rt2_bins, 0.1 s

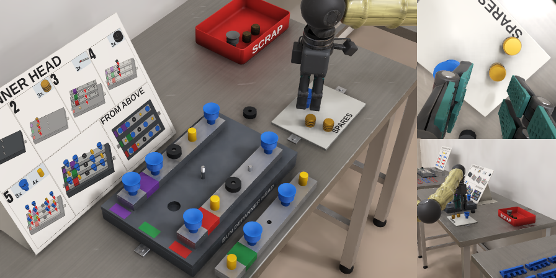R 546 -454 935, 1 -2 -100, -20 98 -2, 42. Base. Camera 343 642 1871, 27 -66 -70, -93 -38 0

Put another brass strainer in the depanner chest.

0 126 131 126 128 128 125 159 128 128 128
